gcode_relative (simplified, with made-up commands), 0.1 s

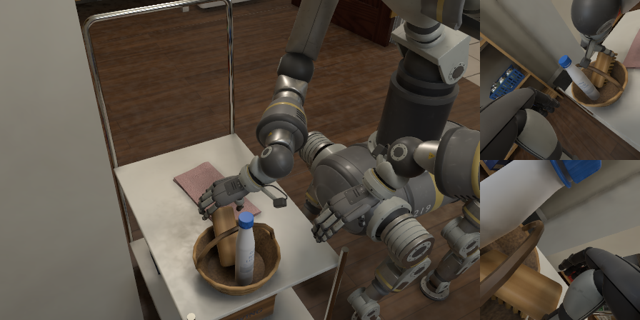R 580 -18 571, 3 -35 -94, 99 -11 8, 74, tips 13 -4 104, 18 83 106, 3 83 105, -10 83 102, -23 82 89. L 430 216 677, 0 0 -100, -97 26 0, 81, tips 13 10 103, 18 -89 104, 3 -90 105, -11 -90 102, -24 -88 86. Camera 902 670 1366, -36 -68 -64, -89 46 2

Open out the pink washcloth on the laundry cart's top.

T1 G91 G1 X-0.9 Y-16.2 Z10.8 A0.3 B0.1 C0.2 S74.7
